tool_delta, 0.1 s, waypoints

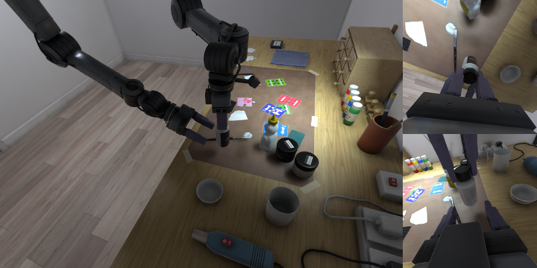R -25 500 508, 84 42 -33, -37 0 -93, 68. L 28 436 488, 0 100 0, -12 0 -99, 30. Base. Camera 581, -6 70 71, 100 9 0

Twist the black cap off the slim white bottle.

R502501504500500500490 L500500500500500518491 B500500500
